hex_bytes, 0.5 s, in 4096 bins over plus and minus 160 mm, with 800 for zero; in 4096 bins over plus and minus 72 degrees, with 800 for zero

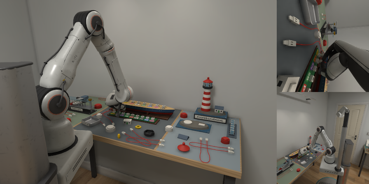R -140 493 1237, 28 68 68, -89 -9 45, 0, tips 24 53 153, 26 80 156, 9 62 97, -14 59 85, -30 57 77. Base. Camera 534, -1 29 96, 100 2 0

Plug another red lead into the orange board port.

7E680C7DC800800800F3A8007E88087FB83980A7FA8018288027FA8307F77F5826800800800
